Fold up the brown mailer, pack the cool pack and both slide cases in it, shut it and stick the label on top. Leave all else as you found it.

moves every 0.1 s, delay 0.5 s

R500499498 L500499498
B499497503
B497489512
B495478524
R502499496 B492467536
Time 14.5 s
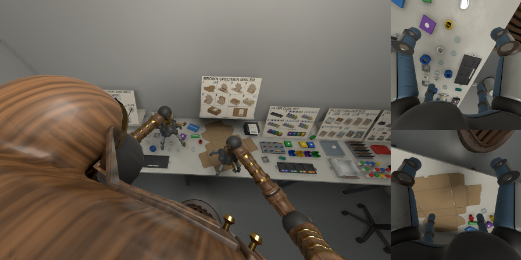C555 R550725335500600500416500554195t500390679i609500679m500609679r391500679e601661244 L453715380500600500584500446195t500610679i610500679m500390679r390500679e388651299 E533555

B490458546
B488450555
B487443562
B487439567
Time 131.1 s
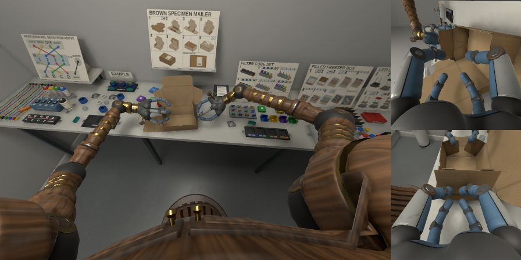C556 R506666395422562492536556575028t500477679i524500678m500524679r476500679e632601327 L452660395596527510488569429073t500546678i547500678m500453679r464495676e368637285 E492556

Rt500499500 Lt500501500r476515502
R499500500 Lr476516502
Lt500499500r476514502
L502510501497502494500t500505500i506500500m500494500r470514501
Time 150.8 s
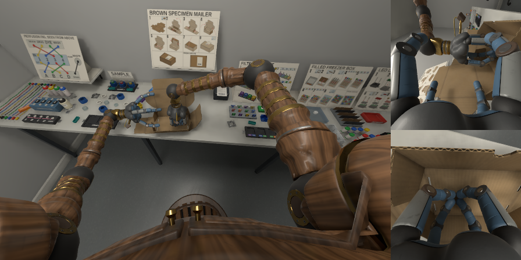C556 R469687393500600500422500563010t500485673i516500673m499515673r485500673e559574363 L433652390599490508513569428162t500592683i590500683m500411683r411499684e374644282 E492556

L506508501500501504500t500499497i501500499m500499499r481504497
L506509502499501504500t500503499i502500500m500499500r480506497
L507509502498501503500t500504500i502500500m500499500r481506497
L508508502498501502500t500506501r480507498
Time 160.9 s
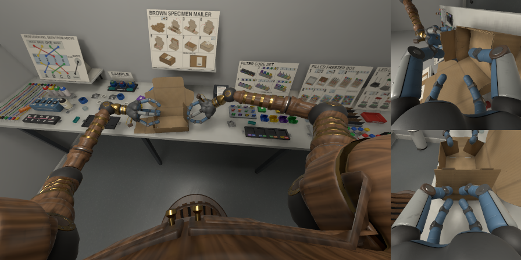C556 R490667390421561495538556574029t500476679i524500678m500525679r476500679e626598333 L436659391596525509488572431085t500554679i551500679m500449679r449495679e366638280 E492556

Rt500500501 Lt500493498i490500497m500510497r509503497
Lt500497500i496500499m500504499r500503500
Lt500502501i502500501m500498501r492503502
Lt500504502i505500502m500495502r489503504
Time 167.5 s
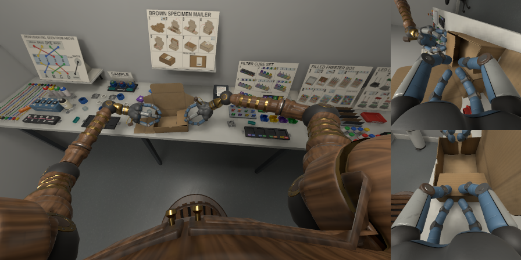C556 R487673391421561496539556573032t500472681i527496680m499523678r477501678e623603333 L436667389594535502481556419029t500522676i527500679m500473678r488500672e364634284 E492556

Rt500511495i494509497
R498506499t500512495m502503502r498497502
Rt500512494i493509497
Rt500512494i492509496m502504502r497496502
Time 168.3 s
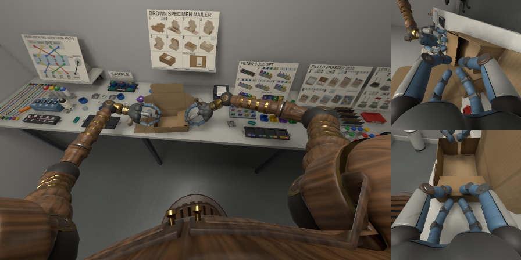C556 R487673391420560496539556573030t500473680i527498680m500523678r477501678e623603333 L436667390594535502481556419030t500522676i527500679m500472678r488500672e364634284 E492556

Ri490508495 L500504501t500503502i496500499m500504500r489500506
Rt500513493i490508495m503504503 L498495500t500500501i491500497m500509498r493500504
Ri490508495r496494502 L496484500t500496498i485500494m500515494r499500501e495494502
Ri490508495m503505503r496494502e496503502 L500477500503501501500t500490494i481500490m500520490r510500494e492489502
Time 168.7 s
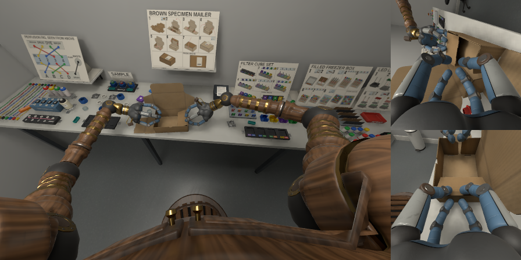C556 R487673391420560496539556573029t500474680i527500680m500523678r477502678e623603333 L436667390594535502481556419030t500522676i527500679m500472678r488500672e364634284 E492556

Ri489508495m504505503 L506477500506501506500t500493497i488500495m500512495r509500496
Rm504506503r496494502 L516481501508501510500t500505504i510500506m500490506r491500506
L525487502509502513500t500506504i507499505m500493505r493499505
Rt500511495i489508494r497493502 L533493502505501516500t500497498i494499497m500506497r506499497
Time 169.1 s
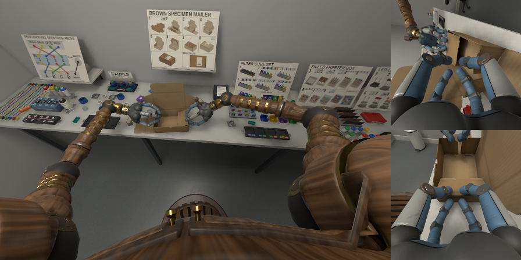C556 R487673391420560496539556573028t500476679i526500680m499523678r476501679e623603333 L435666389594535502481556419028t500524678i524500678m500476678r484500674e364634284 E492556

Ri488507494m505506503 L538499501501500518500t500498501i502500502m500498502r498500502e496476522
L543503500500500518500t500499500i499500499m500502499r502500499e499472529
L544505500499500518500t500504503i506500504m500494504r494500504e505472534
Rm505506503 L540507500499500516500t500502501i503500502m500497502r497500502e511475534
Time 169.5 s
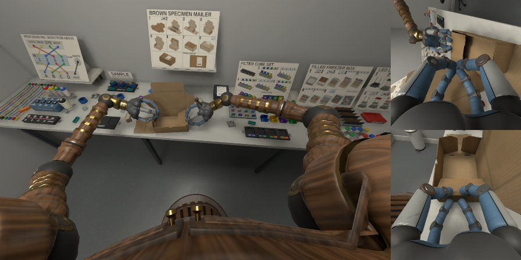C556 R487673390420560496539556573027t500477678i525500680m499523679r476501679e624602333 L438657390591542504475560424010t500517675i513501674m500487674r487501674e360629283 E492556

Rt500510495i487507493 L534509500500500512500t500494498i493500497m500507497r507500497e513482528
L524515500500500500500t500499501i500500501m500500501r500500501
R498507499500500500500t500510496m506507503r497492501 L515521500501500489500t500499500i498500499m500503499r503500499
R498508499500500501500m506506502 L505525499501499490500t500491495i486500492m500514492r514500492
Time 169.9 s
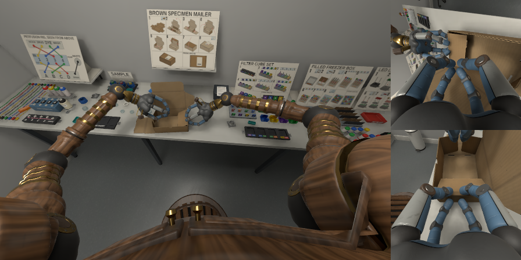C556 R487673390420560496539556573027t500477678i525500680m499523679r476501679e624602333 L454657391577564505459554427014t500518677i516500676m500484676r484500676e358619292 E492556

R498509499499500503500t500509496i487507493 L501525499t500500501i501500500m500499500r499500500
R499510498499500504500i487507493 L502524500500500499500t500494497i492500496m500508496r508500496e507511498
R499510498500500504500i486507493m506505502 L505524500t500500501i500499500m500501500r500499500e508509501
R499510498500500503500m506505502 L509523500t500501501i503499502m500498502r497499502e510509502
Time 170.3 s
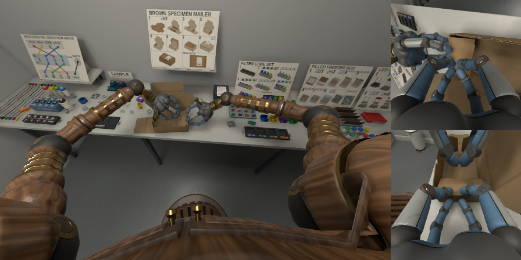C556 R487673390420560496538556573027t500477678i525500679m499524679r476501679e623602333 L468662391566575504451547426010t500516677i514500676m500486676r486500676e362614302 E492556

R499510498499500503500 L511520500i503499502m500498501r497499502e511508503
Ri486507493 L507512500t500496498i494500497m500506496r506500497
Lt500502501i504500503m499495503r497500502
L500501499
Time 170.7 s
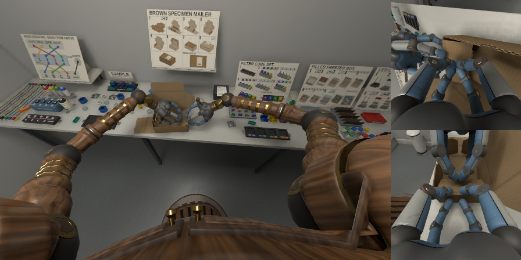C556 R487673390418557495536558573029t500476679i525500679m500525679r476500679e624607330 L471673391573568504456552426007t500515677i512501675m500488675r488501675e367624298 E492556

Rt500511494m505504502 Lt500503502
L501500499i505499503m500495503
Li505499503m500495503
Rt500512494i485508492r497494502 Li505500503m500495503
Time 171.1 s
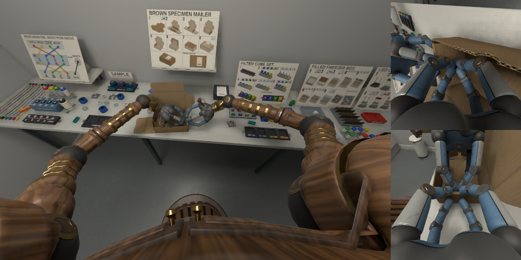C556 R488674390415553495533560573030t500475679i525500679m500525679r476500679e624611328 L475681391573568504456551426006t500514677i512500676m500488676r487500676e370627299 E492556

Li506500502m500494502
R498508498500500500500m504503502 Li506500502m500494502
R497501498500500502500 L503501500i506500503m500494503
R497494498500500504500t500512494i485509492 L505503500
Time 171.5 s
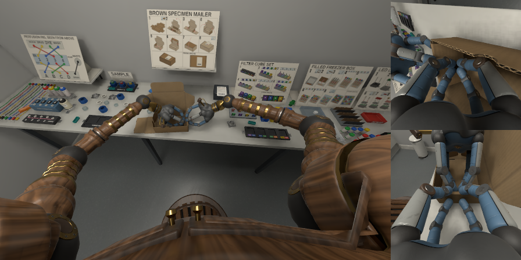C556 R488674391415553495533560573030t500475679i525499679m501525679r476499679e624611328 L475681391573568504456551426011t500517679i514500678m500486678r484500678e370627299 E492556

R495495498500500509500i487508493 L509506500i506499503m500494503
R493499497500500513500t500504498m506499500 L515507499
R492501497499500515500t500498502i491505495m508497500r502495500e486541480 L517508497
R491501496499500514500t500494504i492504496m509496500r503495499 L516508496i512496506m503489506
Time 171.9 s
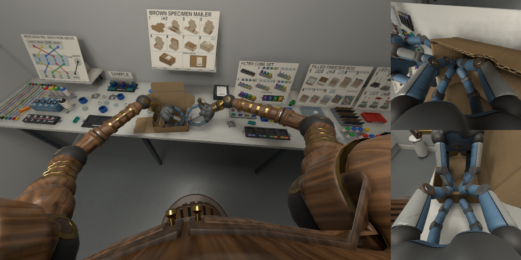C556 R488674391415553495533560573030t500475679i524499679m500525679r476499679e624612327 L475681391573568504456551426013t500517679i516500678m500484678r484500679e370627299 E492556

R489501496499500510500t500491504i494503496m510495499r505495498 Li514495508m505487508
R488501496t500493503i495502498m511493499 L514509496i516494509m506485509
R488506496500499501500i496502497m512493498r507496497 Li517493510m506484509
R488512496500498499500i497502498m512492498r507497497 L514509496i519492510m507482510
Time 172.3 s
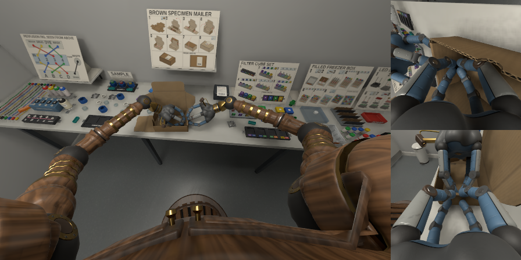C556 R488672390411545495527563573023t500486674i520503677m497529680r472499681e624620321 L476682392573568505456552426009t500517679i511502675m498488676r484500679e371628299 E492556

R488515495500498499500t500499500i496504498m512493498r507499497 L513508496i520491511m508481510
R488516495i494507498r505500498 Li521491511m508480510
R488516495i494508498r503502499 Li522491511m508479510
R488515494i494510498m509498500r499504501 L514508497i524491511m509478510
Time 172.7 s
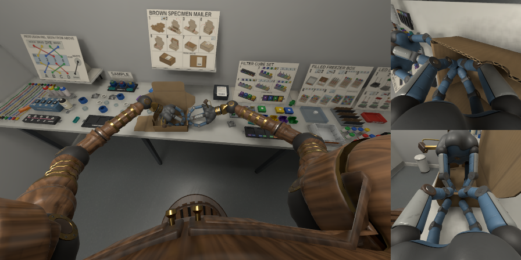C556 R489672391406535496521566572031t500478678i519502677m496529680r471498681e622628317 L476682392573568505457552426008t500517679i510504674m497490675r483500679e371628299 E492556

Rt500504499i496507499m502498500r501504500 Li525491511m509477510
Rt500507497i493506497m500495498r505503498 Li526491511m509477510
R487513494500498497500i493505497m499495497 L515507497i527491511m509476510
R488512493501498492500m499495498 L513505497i528491511m510475510
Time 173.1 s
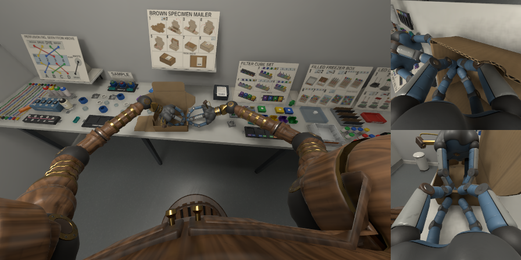C556 R489675392407536496523565572029t500473679i523496678m501522678r478495678e621628318 L476682393573568505457552426009t500517679i511502676m497488676r483500679e372628300 E492556

R489511493502498486500i494506498 L510503497i529491510
R490511493502499483500e503458532 L507501497i529492510m509475510
R491511494501499484500e500456533 L506499497i529493510m508475509
R492513494501499488500e495471524 L506498497m507476508
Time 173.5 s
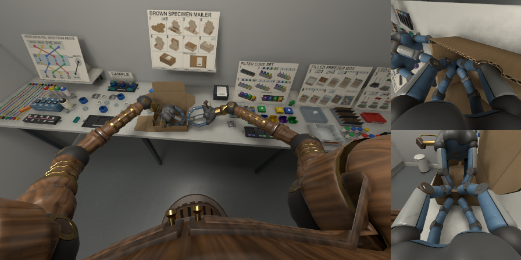C556 R489675392406535496521566572029t500472679i523494678m501521678r480499677e621630317 L476682393573568505457552426010t500517679i512501677m499487677r483500679e372628300 E492556

R493514495e493488513 Li525496508
Lm505481506
Li522498507m505484505
Li521498506m504485504
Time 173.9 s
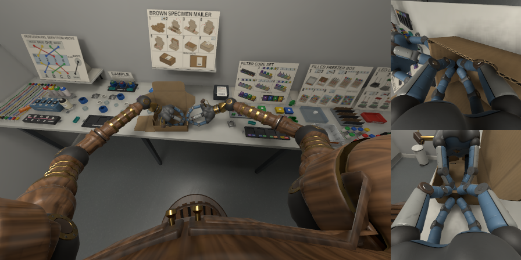C556 R488674392412547496530563572023t500474677i522495677m499517676r484500676e623618324 L474682392573569505456551426013t500517679i515498679m501484679r483500679e371628299 E492556

R494510494501501499500 L509501498500503499500i520499506m503486504
R494504493501503501500 L509500499500505499500i519500506m503487504
R494498493501504502500 L509500499500506500500i518500506m502489504
R495493494500504504500 L510500499500505500500i517500506m501490504
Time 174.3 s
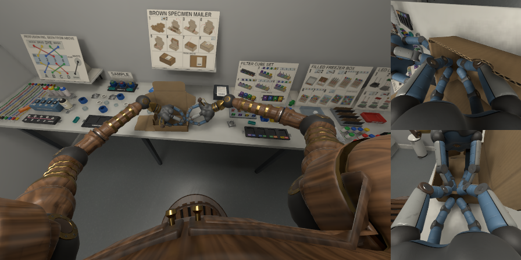C556 R488674392416554496534560572023t500474678i521495676m499517676r484500676e624611328 L474682392573569505456551426019t500517679i521497681m503478682r483500679e371628299 E492556

R493495495500502509500 L514503498500504500500i516501506m501490504
R491498496501501514500 L518506496i514500505m500491504e510499510
R489500496501500516500t500497502i506501503m505503501r495495502 L519508495i514499505m500491504
R487501496500499516500r495495502 L519511495i514498506
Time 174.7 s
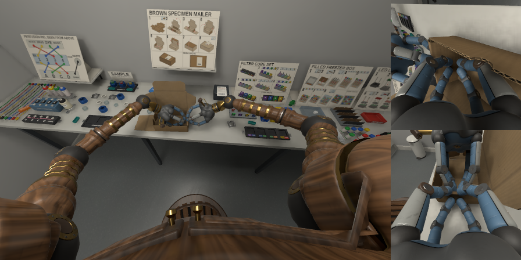C556 R489674391415553498536560572023t500475678i521496677m498518676r484500676e626611326 L474682392573568503454552428019t500517679i521497681m503478681r483500679e371628299 E492556

R486500496500499511500m506503502r494494503 Li514496507m502489505
R499500500500500497500 L499500500500500500500
Rm508502503r494492504 Li515494508
Rm509503502r494493503 Li512495505m501494503
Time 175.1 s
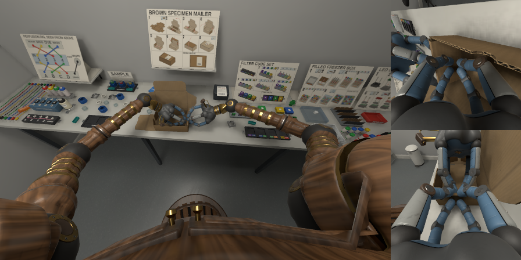C556 R489672390410544502532564570023t500479677i518500676m495522678r480505677e627620318 L475681392573568499451552430016t500517679i520501679m501481679r483500679e373626302 E492556

Rm507502502r496494503 Li507496503m499503499
Li505496502m499505498
R495499497500500503500 L506503497i504496502m500506498
R489500496500499507500m505501501 L513508495500500501500i504495502m500505498
